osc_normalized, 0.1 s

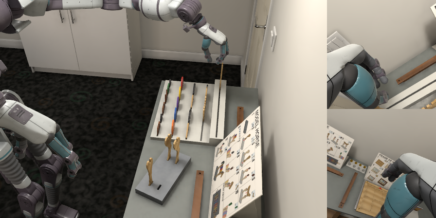R 600 -478 533, 1 0 -100, 100 0 1, 119, tips 21 -14 152, 30 130 154, 6 130 155. L 821 459 265, 3 0 -100, -99 -11 -3, 16, tips 21 -40 153, 34 -75 154, 9 -76 154. Base. Camera 1032 -919 1152, -24 72 -65, 95 30 -2

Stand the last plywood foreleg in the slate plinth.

[0.000, 0.000, 0.000, 0.000, 0.000, 0.000, -1.00, 0.000, 0.000, 0.000, 0.000, 0.000, 0.000, 0.000, 0.000, 0.000, 0.032, 0.158, -0.024, -0.001, -0.005, 0.013, 0.74, 0.000, 0.000, 0.000, 0.000, 0.000, 0.000, 0.000, 0.000, 0.000, 0.000, 0.000, 0.000]
